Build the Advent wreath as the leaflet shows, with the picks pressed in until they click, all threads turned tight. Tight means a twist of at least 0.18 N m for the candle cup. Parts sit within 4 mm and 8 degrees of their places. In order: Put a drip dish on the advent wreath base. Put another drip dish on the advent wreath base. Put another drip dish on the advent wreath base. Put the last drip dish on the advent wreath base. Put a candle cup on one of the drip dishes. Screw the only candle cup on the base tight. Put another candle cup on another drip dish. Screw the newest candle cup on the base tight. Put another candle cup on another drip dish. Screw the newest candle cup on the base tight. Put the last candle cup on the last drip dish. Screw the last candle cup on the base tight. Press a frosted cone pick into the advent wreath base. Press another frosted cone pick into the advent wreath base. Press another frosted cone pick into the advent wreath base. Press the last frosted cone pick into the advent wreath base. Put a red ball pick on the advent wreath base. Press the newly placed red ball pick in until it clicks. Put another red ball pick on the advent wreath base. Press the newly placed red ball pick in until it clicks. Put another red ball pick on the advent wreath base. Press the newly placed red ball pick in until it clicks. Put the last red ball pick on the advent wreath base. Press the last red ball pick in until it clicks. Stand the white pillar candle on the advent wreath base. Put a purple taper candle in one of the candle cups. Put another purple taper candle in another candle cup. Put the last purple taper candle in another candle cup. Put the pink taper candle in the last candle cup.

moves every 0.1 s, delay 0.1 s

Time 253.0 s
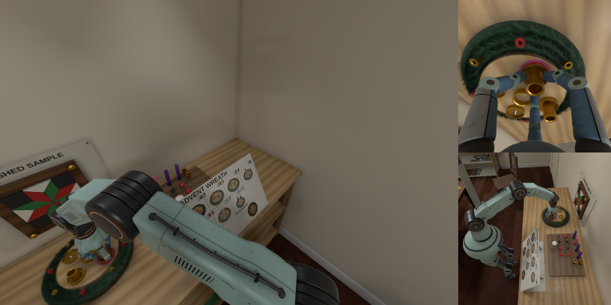C537 R381677326495600498513499401034t500475647i522512646m478513647e453569302

R500500500503445501500
R500500500503445501500
R500500500502449501500
R500500500501468500500
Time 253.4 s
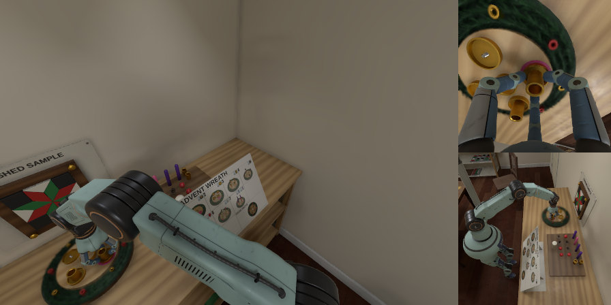C537 R381677326495600498580502440034t500475647i522512646m478513647e453569302

hold
hold
R500500500500500501500
hold
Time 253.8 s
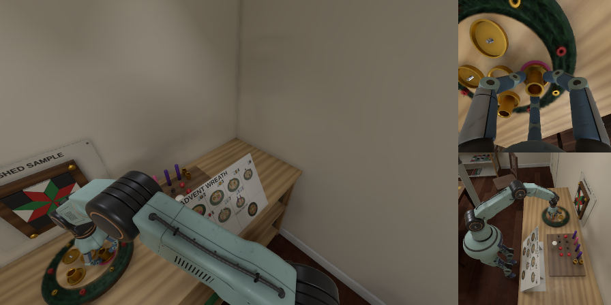C537 R381677326496600498586502448034t500475647i522512646m478513647e453569302

R500500500
Rt500506500i496498501m505497500
R500500500500502499500
R500500500500505499500t500506500i496498500m505497500
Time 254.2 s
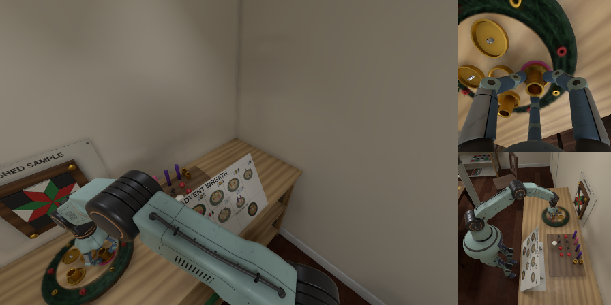C537 R381677326496600498585503448028t500479647i520511647m481512647e453569302

R500500500500509500500t500506500i494497500m501499500
R500500500500513500500t500502499i496498498m504497498
R500500500499522500500t500506497i491495496m509494496
R500501500498533500500t500508496i489494494m512492494
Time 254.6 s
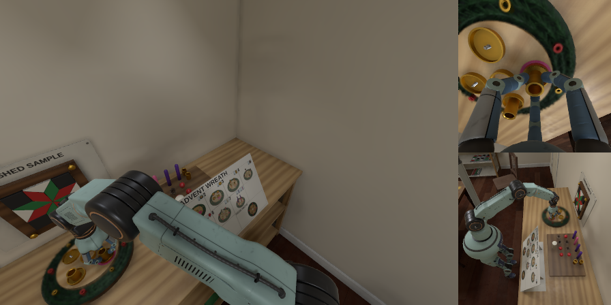C537 R381677326496600498576502435025t500481647i518510648m482512647e453569302

R500500500497542499500
R500500500497548499500m510492495
R500500500497552499500t500508496i488495494
R500500500497552499500t500509496i487494494m512491494
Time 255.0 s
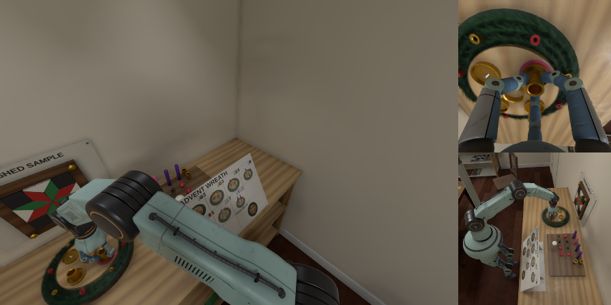C537 R381677326495600498520499402024t500481647i518510647m483511647e453569302

R500500500497552499500t500510495i485493493m513491493
R500500500497552499500t500511495m514490492
R499500500497551499500
R499500500497552499500
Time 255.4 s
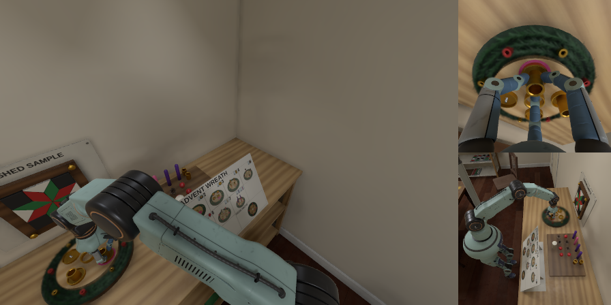C537 R381677326495600498438495422023t500482646i518509647m483511647e453569302

R499500499497552499500
R499500499497551499500
R499500500497552499500
R499500500497552499500i484494492m513491493
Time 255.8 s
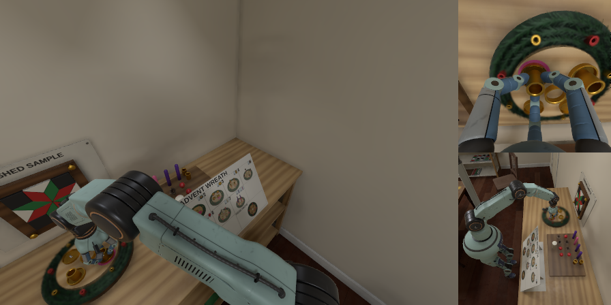C537 R381677326496600498402495479023t500481646i518509647m483510646e453569302

R499500500497553499500
R499500500497552500500
R499500500497552500500
R499500500497551499500
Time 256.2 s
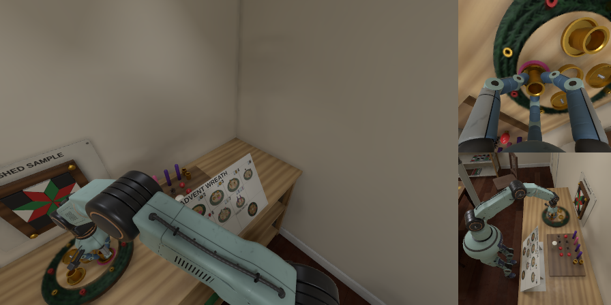C537 R381677326496600498416497555023t500481646i518510647m483510646e453569302

R498500500497551499500
R498500500498552500500
R499500500498553500500
R499500500497552500500
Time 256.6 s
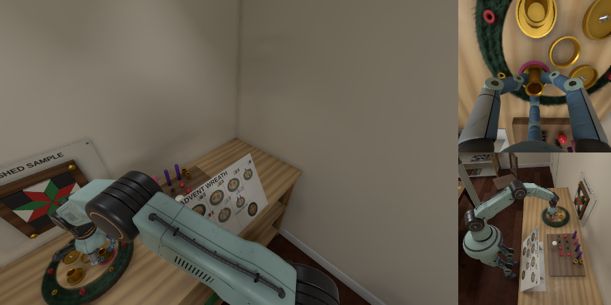C537 R381677326496600498478501598023t500481646i517510647m483510646e453569302

R499500501497552499500
R499500501497553499500
R499500500498552500500
R499500501498552500500
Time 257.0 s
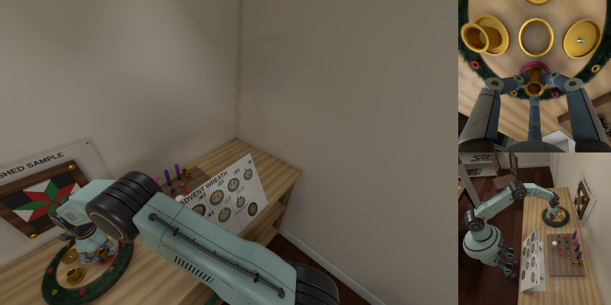C537 R381677326496600498561504579023t500481646i517510646m483510646e453569302

R499500501497553500500i486493493m513491493
R499500501497553499500
R499500500497553499500
R499500500498548500500
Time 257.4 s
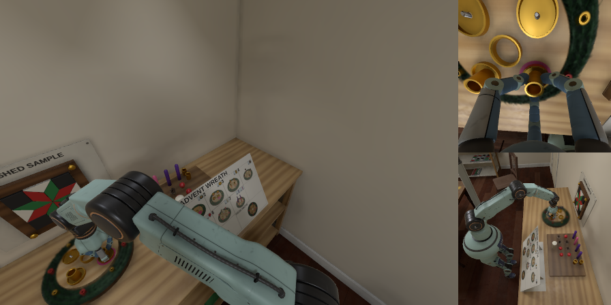C537 R381677326496600498599504512023t500481646i516510646m482510646e453569302

R500500500499530500500i487492493
hold
R499500500500502500500t500509496i489493494m512492494
Rt500508497i491494496m510494496
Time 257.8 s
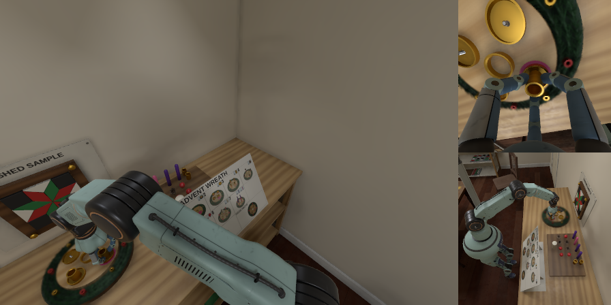C537 R381677326496600498599504485023t500481646i517510646m482510646e453569302

Rm510493495
R500500501500499500500t500507497i492495496m508494496
R500500501500497500500t500502499i497498499m503498499
R500500500500495500500t500499500i501501500m499500500
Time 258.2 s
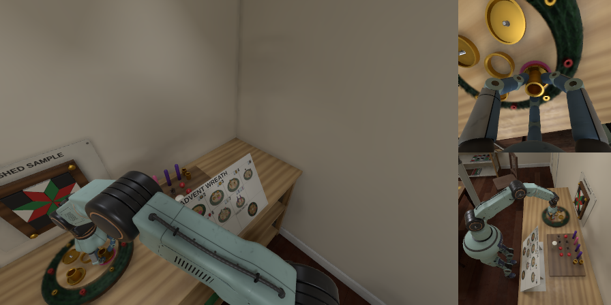C537 R381677326496600498599504486024t500481647i517510646m482510647e453569302

R500500500500491501500t500497500i503501500m498502500
R499500500501484501500t500496500i504502500m496502500
R500500500502468500500
R500501500503453500500t500497500m498501500
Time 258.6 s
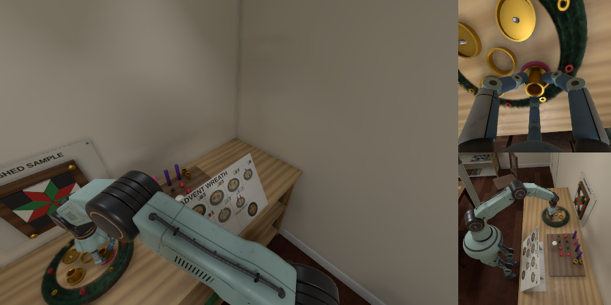C537 R381677326495600498600505506031t500477647i520512647m479512647e453569302

R500500500503447501500
R500500500502446501500i501500500
R500500500502446501500t500499500
R500500500503445501500
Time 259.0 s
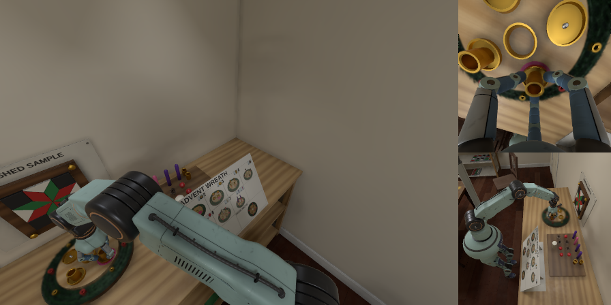C537 R381677326496600498558504581034t500475647i522513647m478512647e453569302

R500500500503445501500
R500500500503446501500
R500500500502446501500
R500500500502445501500
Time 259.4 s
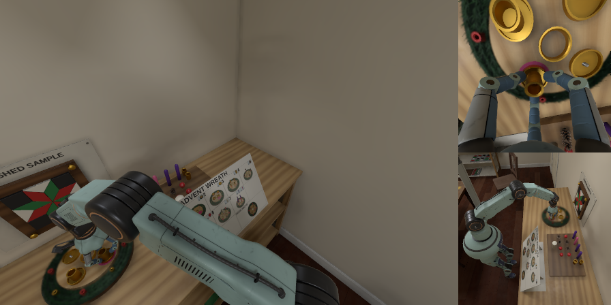C537 R381677326495600498490501599035t500475647i522513647m478512647e453569302

R500500500503445501500
R500500500503446501500
R500500500503445501500
R500500500503446501500
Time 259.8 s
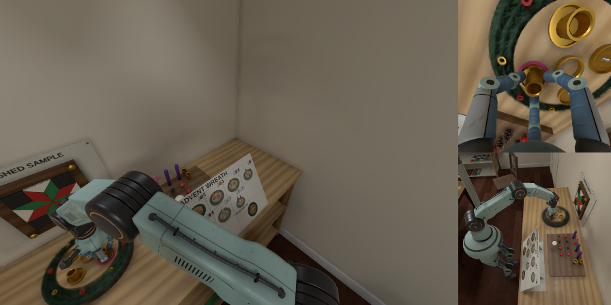C537 R381677326495600498414497552035t500475647i522513647m478512647e453569302

R500500500503446501500
R500500500503446501500
R500500500503445501500
R500500500503446501500
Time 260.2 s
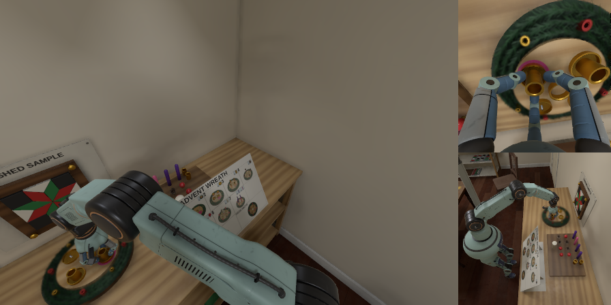C537 R381677326495600498402495483035t500475647i522513647m478512647e453569302

R500500500503445501500
R500500500503445500500
R500500500503445500500
R500500500503446501500
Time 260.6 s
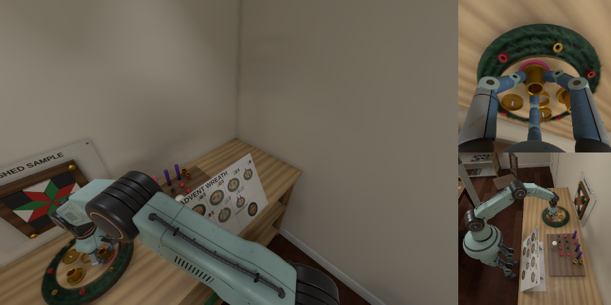C537 R381677326496600498446496416035t500475647i522513647m478512647e453569302

R500500500503446501500
R500500500503445501500
R500500500503446501500
R500500500503445501500
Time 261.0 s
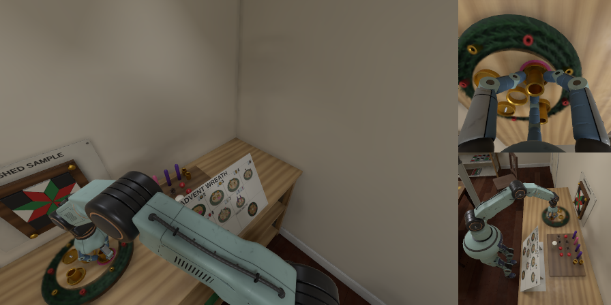C537 R381677326496600498534500406035t500475647i522513647m478512647e453569302

R500500500502445501500
R500500500502449501500
R500500500502469501500
R500500500501489500500
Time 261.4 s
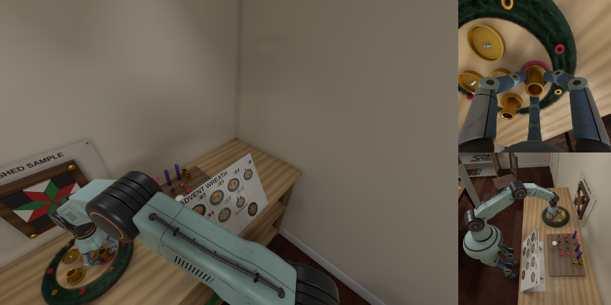C537 R381677326496600498584503446035t500475647i522513647m478512647e453569302

hold
R500500500500500500500
Rt500505500i496497500m505497500
R500500500500502500500
R500500500500505500500t500505500i495497500m505497500
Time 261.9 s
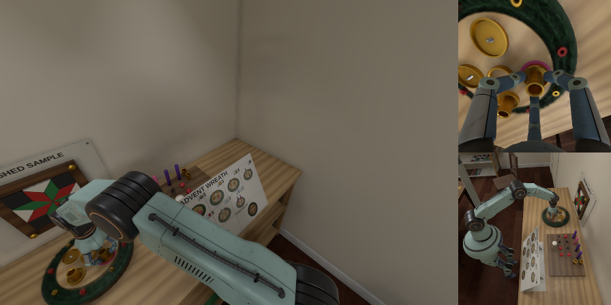C537 R381677326496600498586503450033t500475647i521513647m478512647e453569302

R500500500499509500500t500505500i495497500m505497500
R500500500499513500500t500503500i499500500m501500500
R500500500499522500500t500504498i493497497m506496497
R500500500498533499500t500508496i488495494m511493494
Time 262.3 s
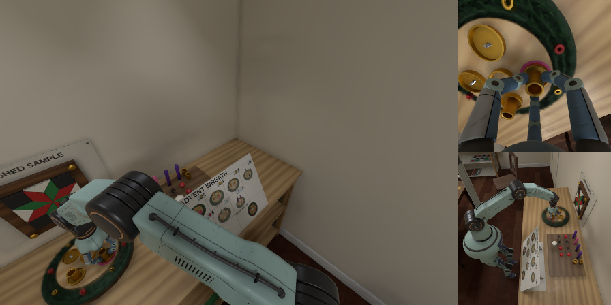C537 R381677326495600498577502436025t500480647i519510648m482511648e453569302

R500500500498543499500t500511494i484493491m515490491
R500500500498549499500t500510495i484494492
R500500500497551499500
R499499500497552499500
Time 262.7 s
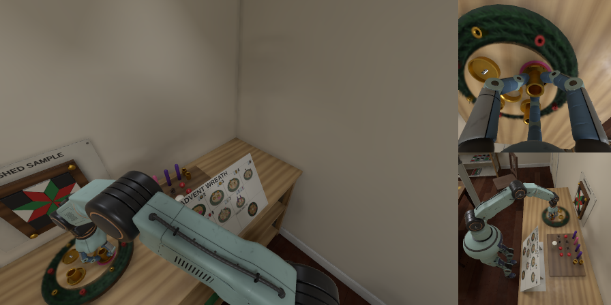C537 R381678326496600498522499402023t500481646i518509646m483510647e453569302

R499499500497552499500
R499499499498551499500i485495493
R499499500498553499500
R499500500497552500500
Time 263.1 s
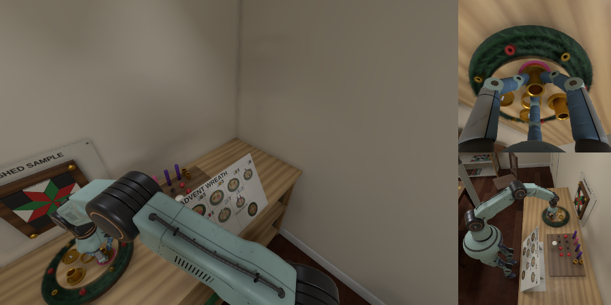C537 R381678326496600498455497411023t500481646i518509646m484510646e453569302

R499500500497552500500
R499499500497552499500i484496493m513491493
R499499500497552499500
R499500500497552500500
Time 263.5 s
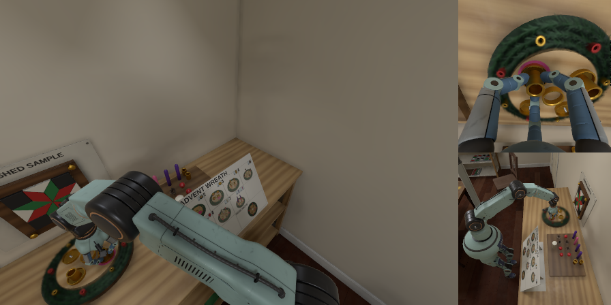C537 R381678326496600498405496469023t500481646i518509646m484510646e453569302

R499500500497552500500
R499499500497552500500
R499500501497552499500
R499500501497553499500
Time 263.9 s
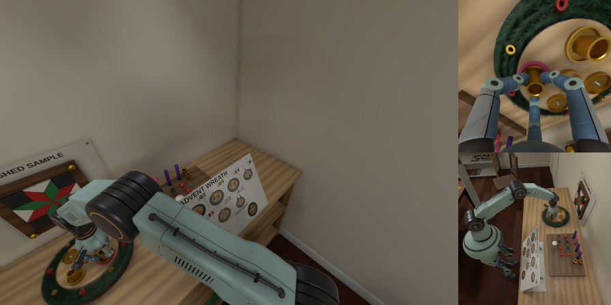C537 R381678326496600498410497544023t500481646i518509647m483510646e453569302

R499500500497553500500i483498492m512490493
R499500500497553500500
R499500501497552499500
R499500501497553499500
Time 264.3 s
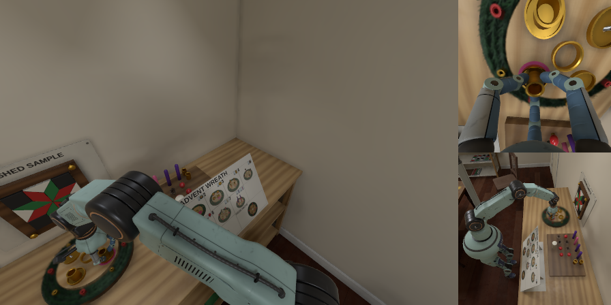C537 R381678326496600498468501595023t500481646i518509646m483510646e453569302

R500500500500498500500
Ri482501493m511487493
hold
Ri485497493m514490493
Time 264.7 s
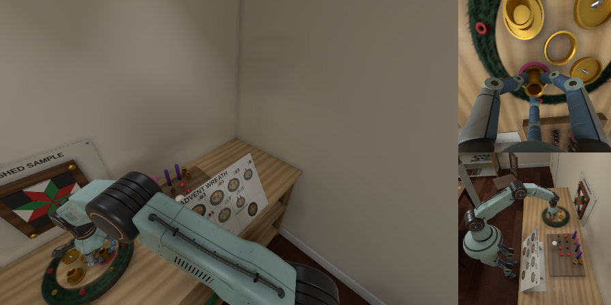C537 R381678326496600498485502599023t500481646i516510646m482509646e453569302

hold
Rt500510496m516490492
Rt500517492i477492487m524485485
Rt500521489i472488482m529482480
R501500500500505500500
R501500501499512500500t500521489i472488482m529482480
R501500501499515500500i472489482
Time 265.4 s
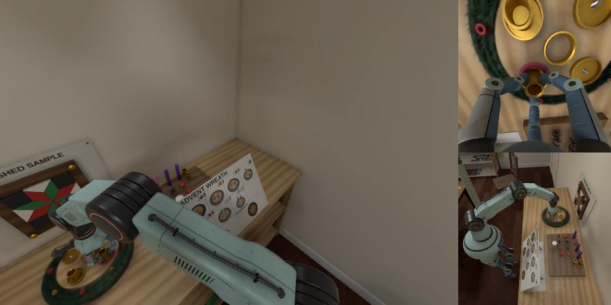C537 R381678326496600498493502600021t500482646i516508646m483510646e453570302

R501500501499516500500i471490482
R501500500499517500500
R500500500500517500500i469493481m526479480
R500500500500514500500
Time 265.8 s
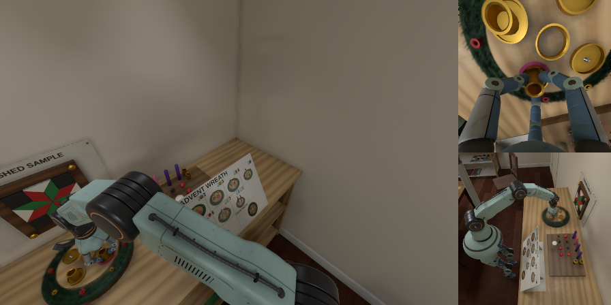C537 R381678326496600497513503599021t500482646i518506646m485512646e453569302

R500500500500495500500i467495481m524477481
hold
hold
hold
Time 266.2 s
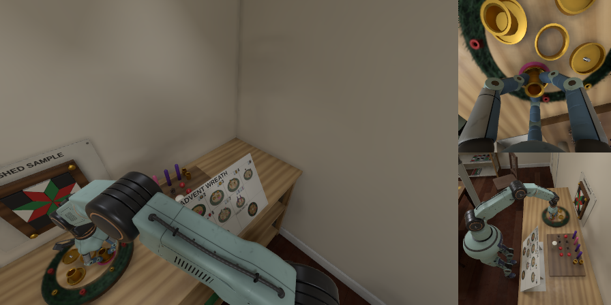C537 R381678326496600498511503599021t500482646i517507646m484511646e453569302

hold
R501500500500502500500
Ri468495481m525477481
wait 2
Rt500511495i483495492m514488492
Rt500499500i500499500m501500500
Rt500498500i502501500m498501500
Rt500496500i503503500m496502500
